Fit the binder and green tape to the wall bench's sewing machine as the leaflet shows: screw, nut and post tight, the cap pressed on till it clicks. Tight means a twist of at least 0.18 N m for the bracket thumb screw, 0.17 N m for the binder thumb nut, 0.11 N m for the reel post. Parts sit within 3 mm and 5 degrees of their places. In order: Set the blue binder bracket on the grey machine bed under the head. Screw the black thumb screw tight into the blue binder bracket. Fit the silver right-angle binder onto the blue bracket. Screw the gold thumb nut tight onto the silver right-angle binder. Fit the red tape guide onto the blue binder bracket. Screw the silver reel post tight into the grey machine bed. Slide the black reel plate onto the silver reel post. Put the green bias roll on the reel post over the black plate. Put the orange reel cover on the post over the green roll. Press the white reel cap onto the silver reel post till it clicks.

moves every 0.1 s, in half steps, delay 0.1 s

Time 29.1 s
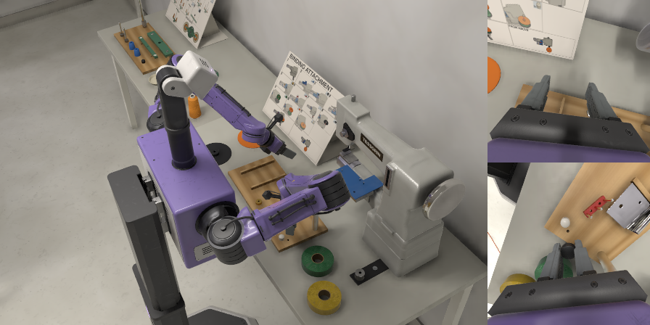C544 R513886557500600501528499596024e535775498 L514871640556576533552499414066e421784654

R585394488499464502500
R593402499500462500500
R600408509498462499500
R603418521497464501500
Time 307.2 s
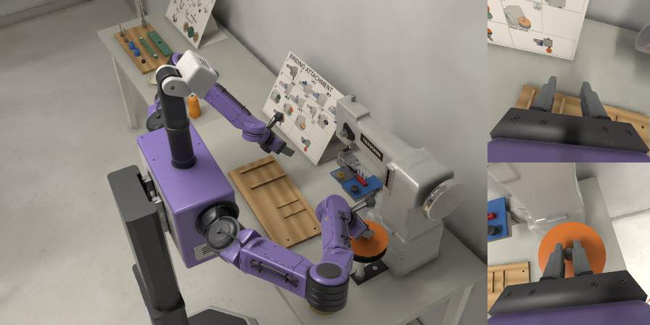C544 R569847520556578527544500410019e526776426 L514871640556576533551499414045e421783654

R493510490
R492510490
R490510489
hold
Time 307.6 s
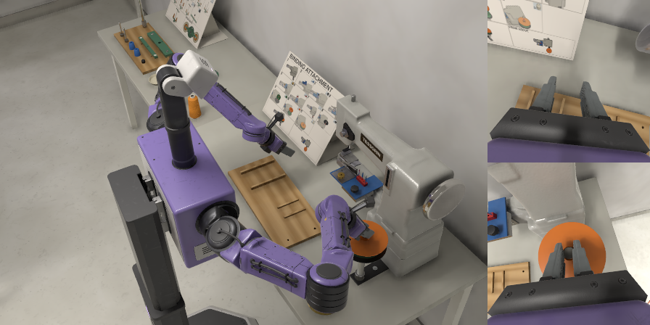C544 R569847520556578528544500410019e526776426 L515871640555576533551499414045e421783654

R490508493498502504500
R493510497499502502500
R495510497502500501500
R496510498503500499500
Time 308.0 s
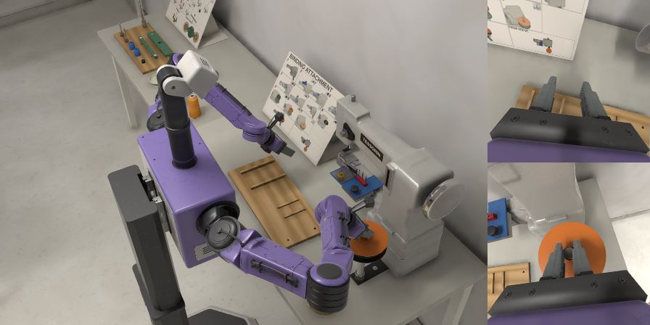C544 R569847520557578528543500410019e526776426 L515871640555576533551499414045e421783654

R498508499
R498506499
R500500500500500500500
hold
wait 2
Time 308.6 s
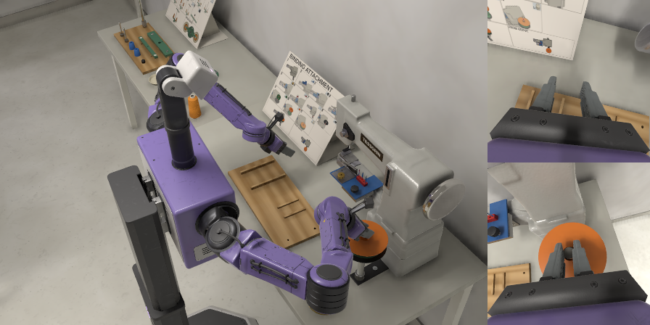C544 R569847520558577529543501410019e526777426 L515871640556576533551500414045e421783654

hold
hold
R500498500
R500496500
R500494500
R500492500
R498500499
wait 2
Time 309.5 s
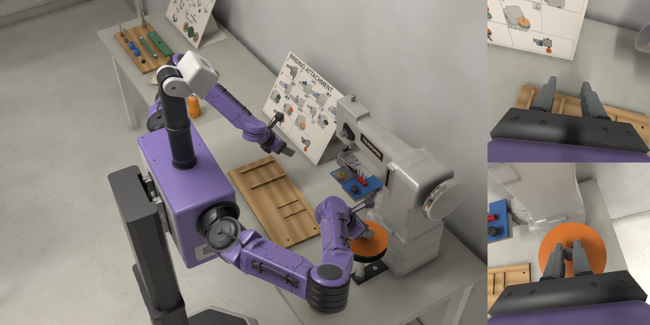C544 R569847520557577529543501410019e526777426 L515871640555576533551500414045e421783654

hold
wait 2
R500500500500500500515
hold
hold
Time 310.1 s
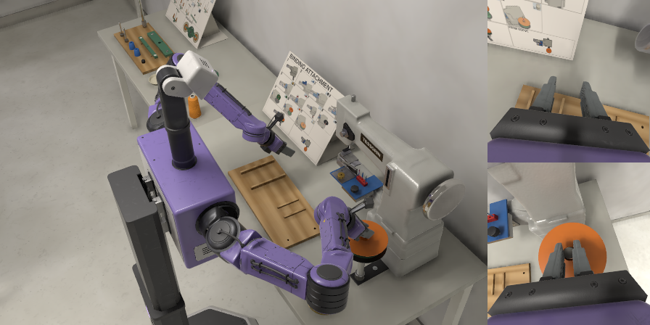C544 R569847520558577529543501410020e526777426 L515871640556576533551500414045e421783654

hold
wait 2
R501474498
R503448495500502500500
R512434484500506500500
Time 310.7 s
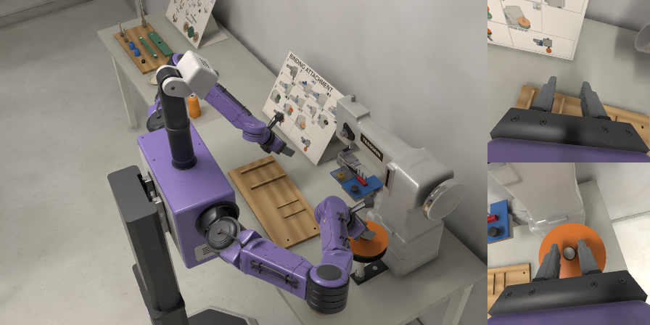C544 R569845520558577529543501410034e526777426 L515871640555576533551500414045e421783654

R526440468499514502500
R549462441498526504500
R570486416498536504500
R582510399498544504500
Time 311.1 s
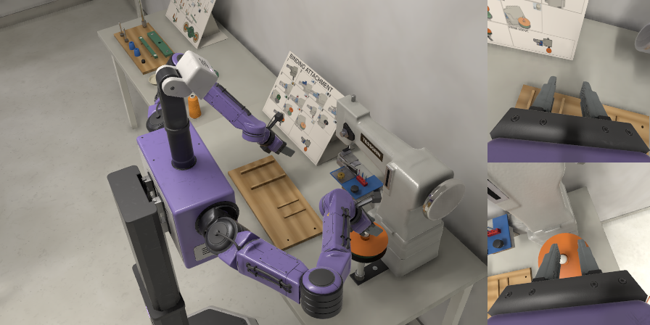C544 R574836514559577523535501406034e523775422 L514871640556576533551499414045e421783654

R587524393497546501500
R579532400498544499500
R570532411497538497500
R554526430500530496500
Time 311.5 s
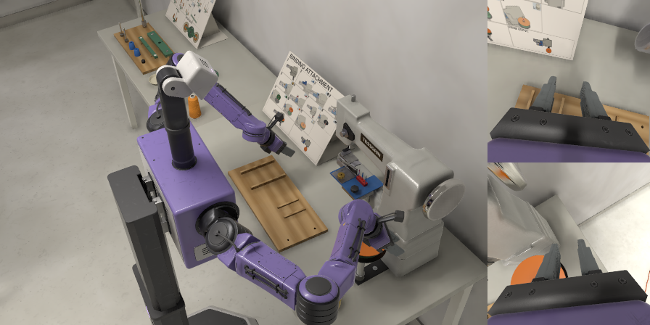C544 R588840497562578507510501401034e520777419 L515871640556576533551500414045e421783654

R542520447500522496500
R526512468499514497500
hold
hold
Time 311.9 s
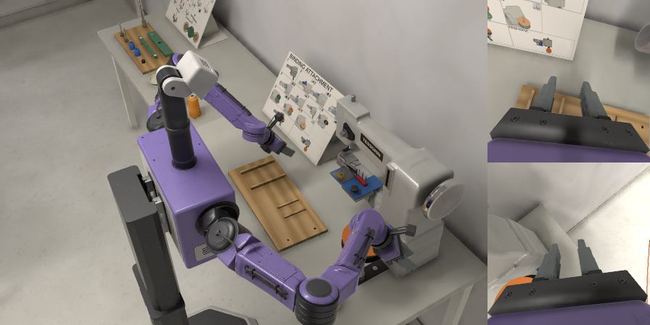C544 R595843488564577499498501400034e520779418 L515871640556576533551500414045e421783654

hold
hold
hold
hold
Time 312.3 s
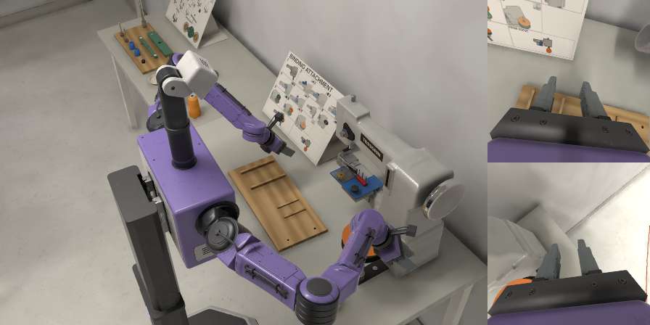C544 R595843488564577498497500400034e520779418 L514871640556576533551500414045e421783654

hold
hold
hold
hold
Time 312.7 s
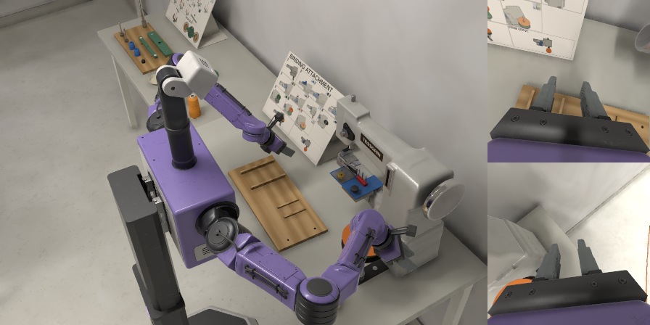C544 R595843488564577498497500400034e520779418 L515871640556576533551500414045e421783654

hold
hold
hold
hold
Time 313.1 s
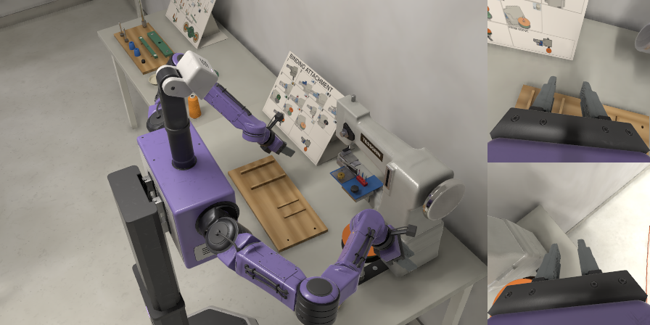C544 R595843488564577498497500400034e520779418 L515871640556576533551500414045e421783654

done
